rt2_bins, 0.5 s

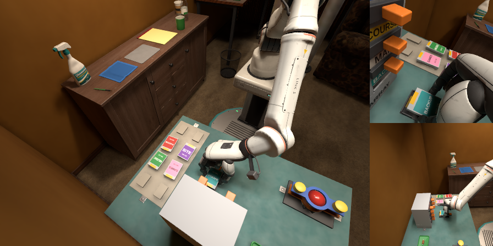R 685 83 34, 27 4 -96, 12 -99 0, 30, tips 21 31 177, 21 101 178, 9 64 89, -15 60 80, -31 59 72. Base. Camera 939 200 719, -46 -43 -78, -61 79 -7

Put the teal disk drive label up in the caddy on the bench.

0 133 128 116 129 127 128 225 127 111 131 126 145 132 128 128 128 128 127 128 128 128 128 128 128 128
